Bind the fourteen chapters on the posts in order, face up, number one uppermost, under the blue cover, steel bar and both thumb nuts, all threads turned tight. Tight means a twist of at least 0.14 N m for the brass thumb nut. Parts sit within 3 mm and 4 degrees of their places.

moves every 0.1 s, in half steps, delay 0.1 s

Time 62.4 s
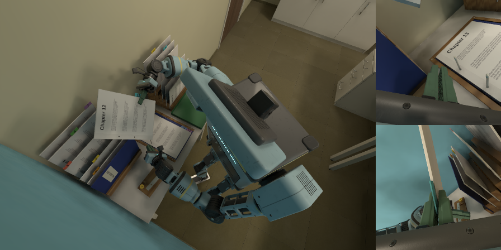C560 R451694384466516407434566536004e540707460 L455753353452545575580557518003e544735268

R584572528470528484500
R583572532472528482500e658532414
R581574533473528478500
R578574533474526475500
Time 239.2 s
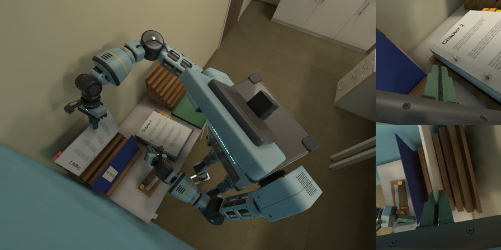C560 R403687350483591463414504550004e467637429 L455753353452545575580557518003e543735267

R537504577458512488500
R541510581457514490500
R543512581457514490500
R548516583456516488500 L500500500
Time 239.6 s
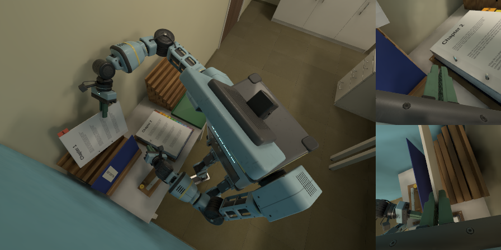C560 R412688366484577438420527554004e482655452 L455753353452545575580557517003e543735267

R549520582457518490500
R555522579458520488500
R559526575458522488500e615604541
R566532570460524487500
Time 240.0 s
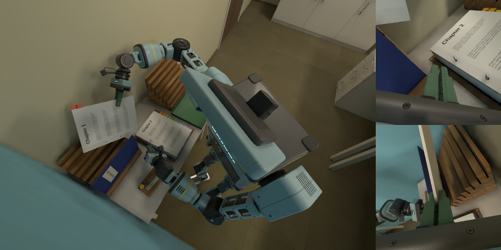C560 R423693384479554419431551552004e506679465 L455753353452545575580557517003e543735267

R569536565461524486500
R572542554461526486500e631586496
R576550543463528484500
R583558532464528483500
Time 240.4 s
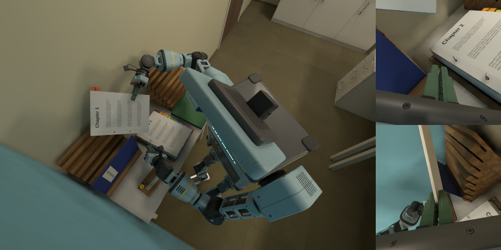C560 R439702397466532411447572546004e535699464 L455753353452545575581557517003e543735267

R585562519466526482500
R586568508467528480500e635544442
R588572498469528479500
R590574491472528479500
